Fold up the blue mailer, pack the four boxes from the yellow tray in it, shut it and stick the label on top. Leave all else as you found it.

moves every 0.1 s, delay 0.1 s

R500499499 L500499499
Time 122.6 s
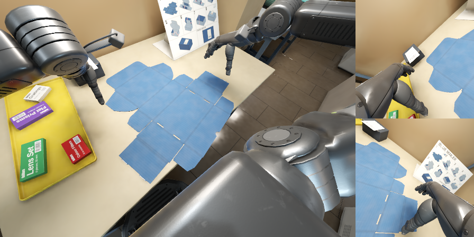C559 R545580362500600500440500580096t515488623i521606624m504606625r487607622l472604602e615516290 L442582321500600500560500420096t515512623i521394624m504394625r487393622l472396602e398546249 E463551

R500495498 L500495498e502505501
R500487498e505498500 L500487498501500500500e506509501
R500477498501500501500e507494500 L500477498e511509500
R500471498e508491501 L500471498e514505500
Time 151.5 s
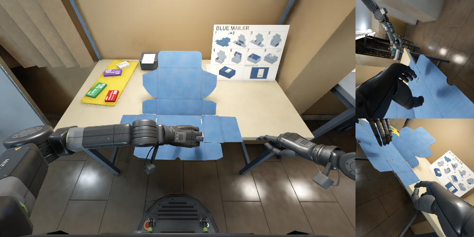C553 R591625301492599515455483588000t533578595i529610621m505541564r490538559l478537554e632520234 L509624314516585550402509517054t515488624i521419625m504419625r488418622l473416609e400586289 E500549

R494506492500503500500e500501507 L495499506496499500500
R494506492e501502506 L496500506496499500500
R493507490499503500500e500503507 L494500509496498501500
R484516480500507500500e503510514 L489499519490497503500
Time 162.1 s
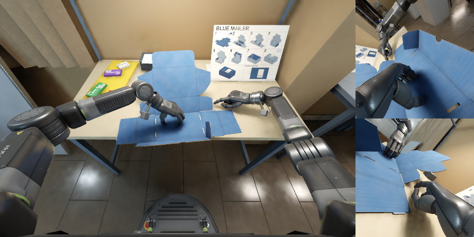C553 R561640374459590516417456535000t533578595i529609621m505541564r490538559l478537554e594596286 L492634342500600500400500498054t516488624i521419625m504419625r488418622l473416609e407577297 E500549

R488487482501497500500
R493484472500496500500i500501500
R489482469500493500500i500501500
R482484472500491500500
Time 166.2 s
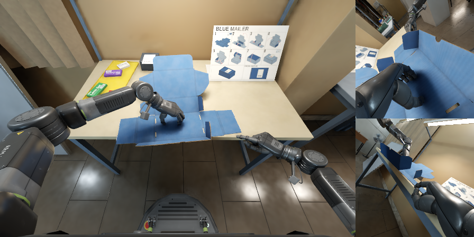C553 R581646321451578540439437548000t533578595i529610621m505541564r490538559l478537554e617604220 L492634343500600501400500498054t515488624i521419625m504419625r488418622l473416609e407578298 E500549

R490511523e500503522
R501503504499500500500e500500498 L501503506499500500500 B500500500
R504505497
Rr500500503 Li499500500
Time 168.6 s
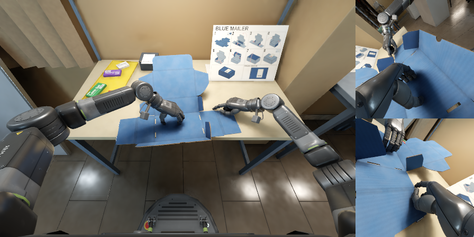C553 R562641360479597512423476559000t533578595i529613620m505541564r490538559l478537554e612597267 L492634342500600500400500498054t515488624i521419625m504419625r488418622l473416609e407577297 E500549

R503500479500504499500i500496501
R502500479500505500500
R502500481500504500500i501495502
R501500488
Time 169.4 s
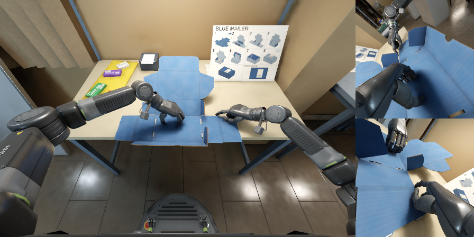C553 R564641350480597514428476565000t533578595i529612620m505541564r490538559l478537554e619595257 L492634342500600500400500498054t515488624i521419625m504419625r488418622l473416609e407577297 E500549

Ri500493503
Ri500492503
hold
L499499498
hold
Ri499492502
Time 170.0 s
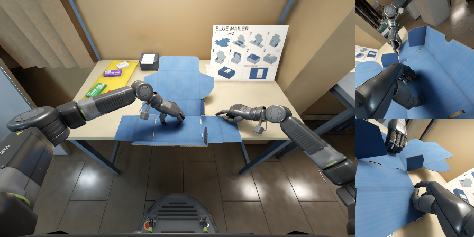C553 R564641350480597514429476566000t533578595i529611621m505541564r490538559l478537554e619595257 L491634342500600500400500498054t515488624i521419625m504419625r488418622l473416609e407577297 E500549

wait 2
Ri500499500
Rt499491510i498499501m500498506r500499502
Rt496466527i496496503m500503531r500496517l502496507
Rt490438531m499526554r498516551l501500533
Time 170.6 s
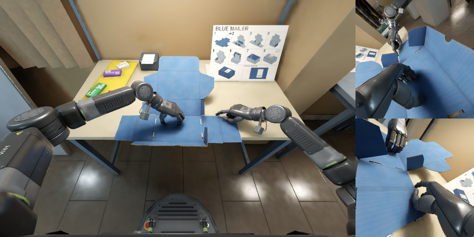C553 R564641350480597514428476565000t532570605i528612621m505538573r490535563l478536556e619595257 L491634342500600500400500498054t515488624i521419625m504419625r488418622l473416609e407577297 E500549

Rt489428521i496495503m499559552r496549561l497528552
Rt490430515i495497501m499556531r497567544l492567540
R505514496498500498500t488435509m500539510r499556514l492566516
Rt488432503m500521500l498540497
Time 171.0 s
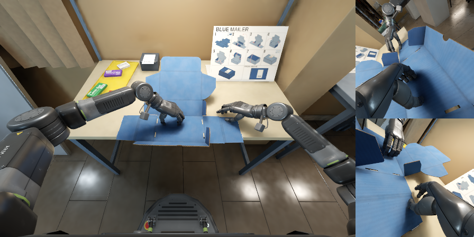C553 R563636352478596517429473565038t527548620i521606624m504596626r487595624l472590608e620595258 L492634342501600501400501498054t515488624i521419625m504419625r488418622l473416609e408578298 E500549

Rt485425495m500511499r500512498l500514494
Rt484421490r500505499l501505497
R505527495t484423486
Rt488426483
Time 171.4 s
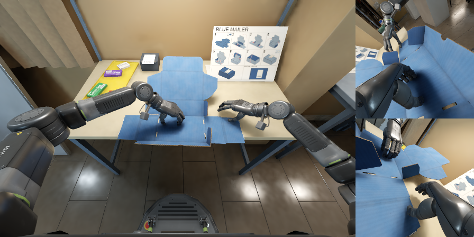C553 R563633353478596517430472566065t520526625i521605624m504606625r487607622l473601604e621594259 L492634342501600501400501498054t515488624i521419625m504419625r488418622l473416609e408578298 E500549

R502503502500500500500t489444490i500487502m500485500r500489501l499492504
R503505502500500501500t489451488i500488502
Rt492466488i500489501 L502500502
Rt496490494r500494499l500498501
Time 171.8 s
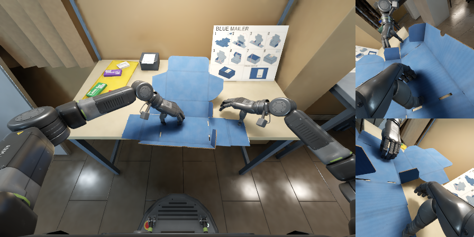C553 R563632352479597516430474566096t511478619i521594626m504593625r487597622l472594607e620593259 L492634342500600500400500498054t515488624i521419625m504419625r488418622l473416609e407577297 E500549

Rt498503500
Rt501509503
Rt501512504
Rt503515504 Lt501500500
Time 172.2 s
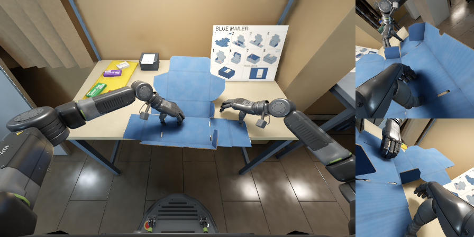C553 R563632352479597516430474566096t509476616i521592625m504592625r488592621l472593608e620593258 L491634342500600500400500498054t515488624i521419625m504419625r488418622l473416609e407577297 E500549

Rt502519503
Rt504521503
Rt504517502
Rt504507502
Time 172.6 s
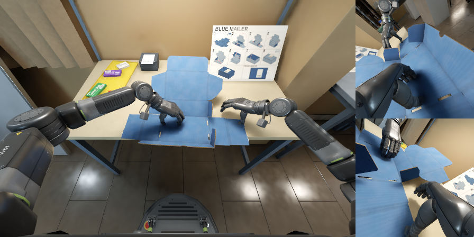C553 R564632352480597516429475566085t510492619i521592625m504592625r488592621l472593608e620593259 L491634342500600500400500498054t515488624i521419625m504419625r488418622l473416609e407577297 E500549

Rt504500501
Rt504496502i500501500m500502500r500502500l500502499 L500500500
R496500498t505492501i500507500m500507500r500507500l500506497 L507500499500501500500
R497493496t506489501i500509500m500513500r500511500l500510495 L517501496500503500500
R499486492t507490500i500509500m500513500r500512500 L519504495500504500500t499499500
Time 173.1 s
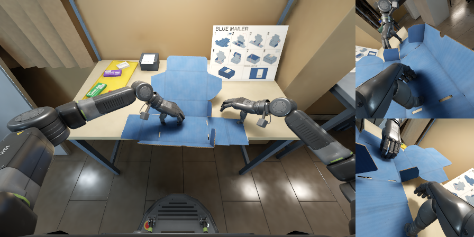C553 R563631352480597516429474566086t512493621i521594626m504594625r488595622l472594608e620593259 L492634342500600500400500498055t515488624i521419625m504419625r488418622l473416609e408577297 E500549

R500479490t503497501i500506499m500508500l499509496 L512509496
R500480488t499502502i500505499 L504511497
R499484489 Lt499495500
R500491493t498503501 L500511498t500493500i501496501
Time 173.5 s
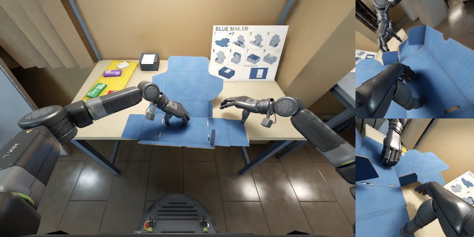C553 R563625348478596517430472566096t517485622i521605624m504606625r487606622l472604602e624589255 L498634342500600501400500502057t515493624i520422625m504419625r488418622l473416609e412578300 E500549

Lt500492500i501495501m500499501
R500499500 Lt500491500
Lt500490500i501493501
Lt500490500i501492501m500498501
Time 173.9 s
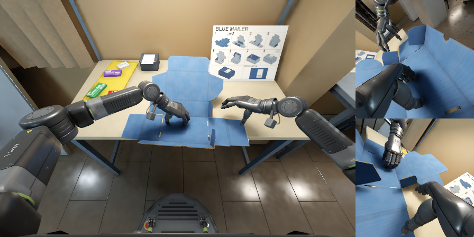C553 R563623347478596517430472566096t516487623i521605625m504606625r487606622l471605602e624588255 L498634342501600501400500502054t515490624i521422625m504420625r488418622l473416609e412578299 E500549

Lt500490500i501491501
Lt500491500
R499500501 Lt500491500i501491501
R499500502 Li501491500m499498500
Li501490500
hold
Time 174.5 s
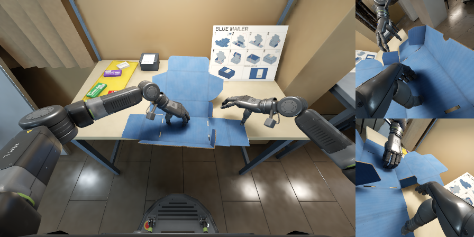C553 R563623347478596517430472566096t516487623i521605625m504606625r487606622l471605602e624589255 L498634342500600501400500502053t515486624i522417626m504418625r488418622l473416609e412578300 E500549

Lt500495500i500494500
R500499500
Rt501501500i500502499 Li500495500
Rt523516503i501506498m500505499r500502500 Lm501499501
Rt551545494i503523488m500517497r499510497l499502499 Lt500496500i500496500
Rt558574475i505531481m500532489r498521491l495508494 Li499496500
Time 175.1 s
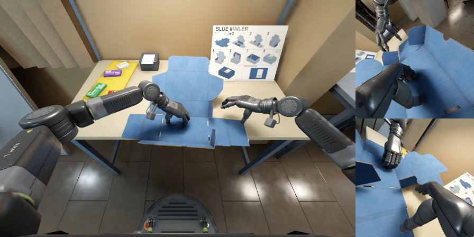C553 R563623347478596517430472566096t528495625i521606624m504609625r487608621l471605602e624589255 L498634342500600501400500502054t515486625i522417626m504418625r488418622l473416609e412578300 E500549

Rt531589456i505530478m500538480r496525486l491514488 Li499498500
Rt493577456i504523479m500525485r496526481l490515485
Rt478548470i502512488m500512491l493511489 Lt500496499i499500499
Rt485518489i501503496m500506494r499506495l497505494
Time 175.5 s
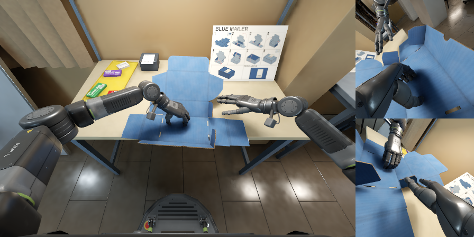C553 R563623347478596517430472566033t565598577i527642599m504649607r483640602l462619590e624589255 L498634342500600501400500502055t515487624i521415625m504419625r488418622l473416609e412578300 E500549

Rt493501503i501495505m500489508r500495505l499503497 Li500501500
Rt494491512i501484514m501437520r502461521l500489508 Li500502500m500497501
Rt487484517i502479516m501396493r505413505l507448514 Li501503501
Rt478480514i502476516m501407450r507404461l515420487 Lt500495501i501504501
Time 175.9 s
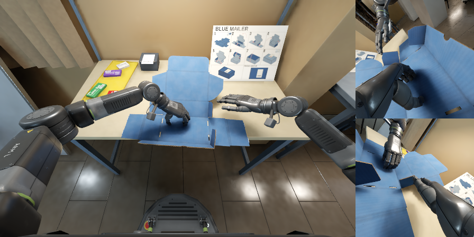C553 R563623347478596517430472566011t555597583i528632608m505612625r484619617l462614595e624588255 L498634342501600501400501502056t515488624i520415625m504420625r488418622l473416609e412578299 E500549

Rt480486508i501483509r505438440l515432457 Lm500496501
Rt487490504i500489505r503481454l511470450 Li501505500
Rt495497500l504497473
Rt499498501m500501494r500501494 Lt499494500i501505500
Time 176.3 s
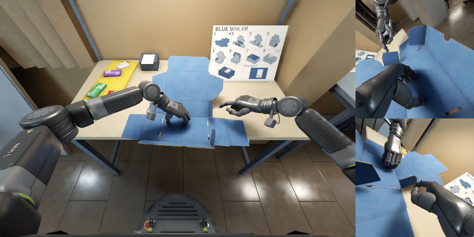C553 R563623347478596517430472566000t533579595i529610621m505539569r490537563l478537557e624588255 L498634342500600501400500502056t515489625i521417626m504418625r488418622l473416609e412578300 E500549

R502502494501500501500t500499500r500501495l501501497
R513508476504502504500t500499500 Li500504500
R521512460507503506500e525472449
R522511459508503506500e523467451 Lt500493500i500505500
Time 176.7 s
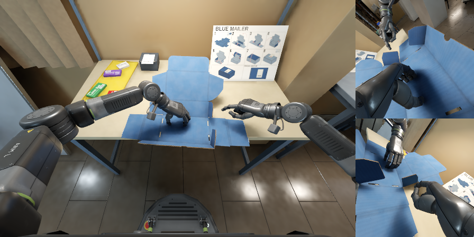C553 R568626339474594522433466566000t533578594i529610621m505540564r490538559l478538554e629584244 L498634341500600501400500502056t515488625i521418626m504418625r488418622l473416609e412578299 E500549

R517509467507502505500e515473462 Lm500498501
R514509472505502505500 Lt500493500
R513510472505502504500 Li500505499m500499500
R513511470505502504500
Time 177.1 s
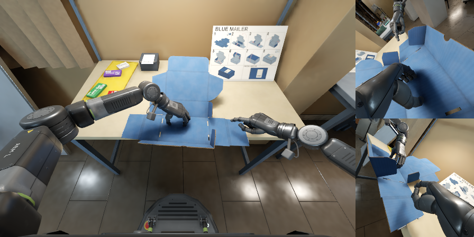C553 R574629327469590532437455564000t533578594i529610621m505540564r490538559l478538554e633576230 L498634342500600501400500502055t515488625i521420625m504418625r488418622l473416609e412578300 E500549

R514513469505502505500 L497512498
R514514466505502505500 Li500498501
R514518458506503506500 Lt501493500i500496501m501501501
R513524453507503506500
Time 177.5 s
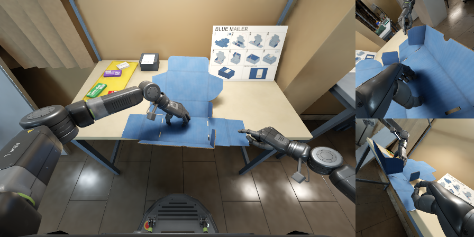C553 R580634314463584540443446562000t533578594i529610621m505540564r490538559l478538554e625588208 L498634342500600501400500502053t514488625i521423625m504417625r488418622l473416609e412578300 E500549

R509532460506502505500 Li500495501
R504537474505501504500 Lt501494499i500495500m501502500
R499538494e477526498 Li500494500
R496532510 Lm500503500
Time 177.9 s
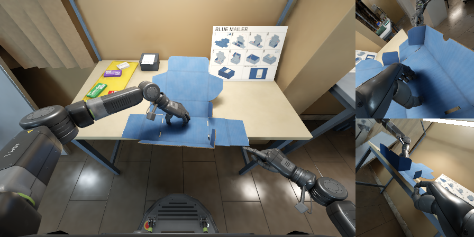C553 R582648302459578547448438559000t533578594i529610621m505540564r490538559l478538554e610602196 L498634342501600501400501502053t514487624i521422625m504417625r488418622l473416609e412578300 E500549

R496517523 Li500493501
R497500526 Li500493500m500504500
R498483518 Lt502494500
R498472508e515485501 Li501492500
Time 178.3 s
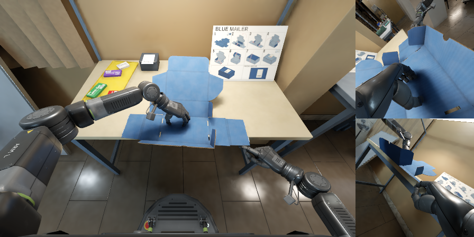C553 R581650310459579546448438559000t533578594i529609621m505540564r490538559l478538554e611604203 L498634342501600501400501502054t514487624i521418625m504418625r488418622l473416609e412578300 E500549

R495465503e517479497
R491463504499500500500i499500500e520476500 Lt502494501m500503501
R485462508497497498500 Li500497501
R479461512495494495500
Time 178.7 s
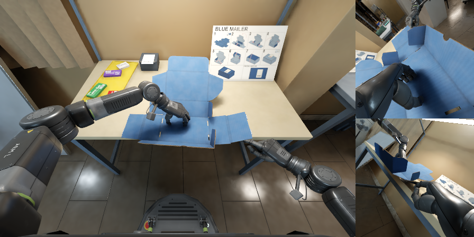C553 R578636311460580545447440560000t533578594i528608621m505540564r490538559l478538554e619595204 L498634342500600501400500502056t514488624i521414625m504419625r488418622l473416609e412578300 E500549

R472463515493492493500i500501500 Li500503500
R468468515493491493500 Li500504499
R468478513494493495500e527452548 Li500505499
R470486510495494496500i501502500
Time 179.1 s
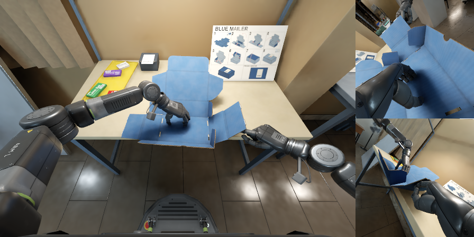C553 R567623316463587533435450558000t533578594i528608622m505540564r490538559l478538554e633575221 L498634342500600501400500502054t515488625i521418625m504420626r488418622l473416609e412578300 E500549

R472492508496495496500i501503499e510472539 Lm500501500
R475496507497496496500e503489531 Lt503493499
R477501506497497496500i501503499e498507521
R477503506497498496500e495520515
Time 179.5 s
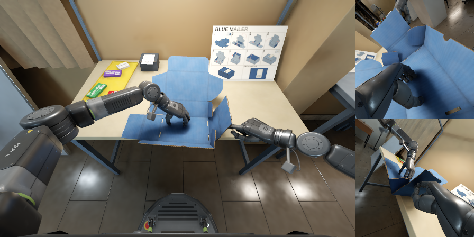C553 R557622318466590527429457556000t533578594i528610622m505540564r490538559l478538554e635569233 L498634342500600501400500502054t515488624i521419625m504419625r488418622l473416609e412578300 E500549

R484502505 Li500500501
R493502503i500498500 Lt503493500m499501501
Ri499497501
hold
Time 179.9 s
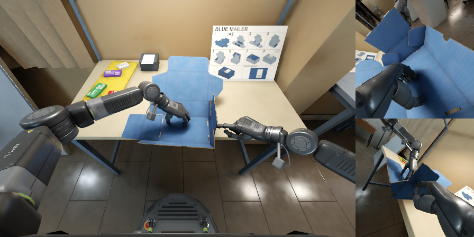C553 R553622319467591525428458556000t533578594i530614620m505540564r490538559l478538554e634573236 L498634342501600501400501502053t515487624i521419625m504419625r488418622l473416609e412578300 E500549

Ri498496502 Li500499500
R505502500500501500500
R514503498501502501500 Lt502496500
R523503496502504502500i498496502 Lt502497501
R527505496502505503500i499496502e505481482 Lm499500500
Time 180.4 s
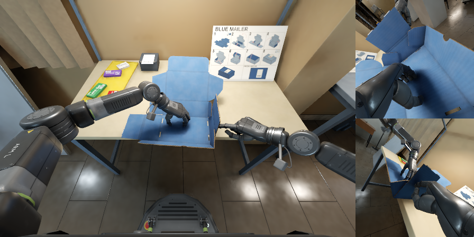C553 R555622319466590527429457556000t533578594i529613620m505540564r490538559l478538554e635571234 L498634342501600501400501502051t515486624i521419625m504419625r488418622l473416609e412579300 E500549

R527509496503506503500i500497501e500499475 Li500498500m500499500
R526512496503507503500e494518467 Lt502498500
R527517495503508503500e487533461
R528521494504509503500i501502499e481539459 Lt501499500
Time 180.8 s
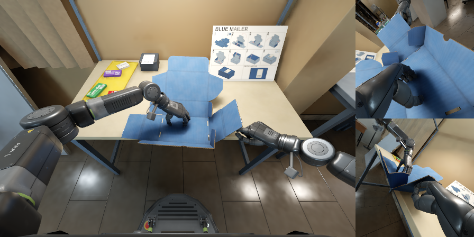C553 R566626317464587533436451560000t533578594i528608622m505540564r490538559l478538554e635571224 L498634342500600501400500502051t516485625i521419625m504419625r488418622l473416609e412578300 E500549

R521518495503507502500
R510510498 Lt501500500
hold
Lt501501500
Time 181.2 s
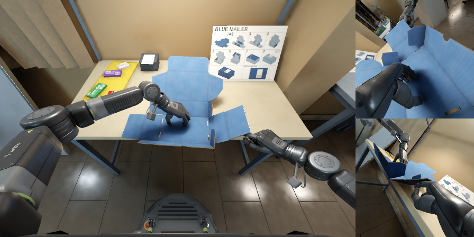C553 R574632315464585540443447563000t533578594i529610622m505540564r490538559l478538554e629582213 L498634342500600501400500502051t515485624i521419625m504419625r488418622l473416609e412578300 E500549

Lt501501501
hold
Lt501502501
R498499502
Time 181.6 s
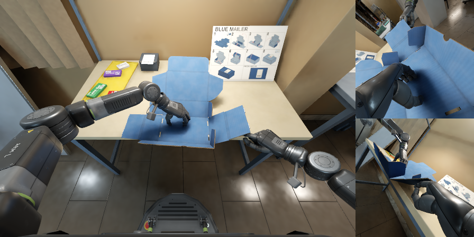C553 R574632315465585539443447563000t533578594i529610622m505540564r490538559l478538554e629582213 L498634342500600501400500502052t515486624i521419625m504419625r488418622l473416609e412578300 E500549

hold
Lt501503501
Lm501498501
Li500498501
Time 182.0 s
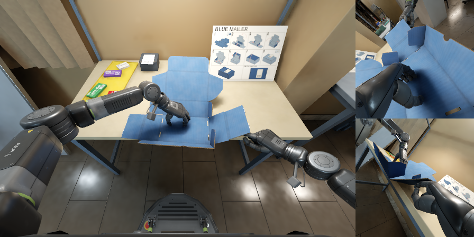C553 R574632315465585539443447563000t533578594i529610622m505540564r490538559l478538554e629582213 L498634342500600501400500502052t515486625i521419625m504419625r488418622l473416609e412578300 E500549

Lt501504500
Rt500499501 Li500498500m500498500
Rt499490512i498499501m500499507r500499502 Lt500504500
Rt496468526i496498502m500503530r500497519l501495507 Lt500505500
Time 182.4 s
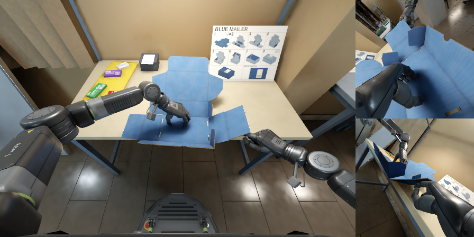C553 R574632315465585539443447563000t533578595i529610622m505540564r490538559l478538554e629582213 L498634342501600501400500502052t515486624i521419626m504419625r488418622l473416609e412578300 E500549

Rt490432531i493496503m499527554r498514550l500500533
Rt486424519m499559553r496553560l497528552
Rt486444505i496497501m499556532r497567543l491566541 Li501497500
Rt490468495l493561519 Lt500505500
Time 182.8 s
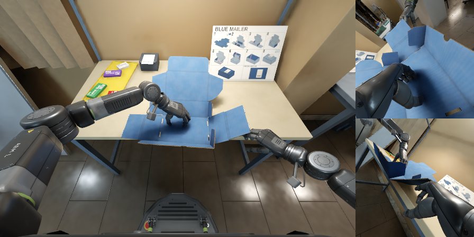C553 R574632315465585539443447563067t522509628i522605625m504576624r488564618l476546599e629582213 L498634342500600501400500502053t515487624i521419625m504418625r488418622l473416609e412578300 E500549

Rm500519499r500527499l498539497
Rm500511499r500511498l500515494 Lt500506500
Rt500497499 Lm499499501
Li500497501
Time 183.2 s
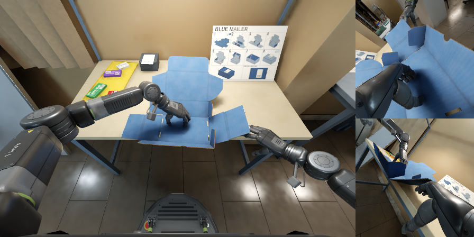C553 R574632315465585539443447563096t515488623i521604625m504605625r487605622l472601604e629582213 L498634342500600501400500502053t515487624i521419625m504418625r488418622l473416609e412578300 E500549

Rl500502499 Lt500506501
Lm500499501
hold
hold
hold
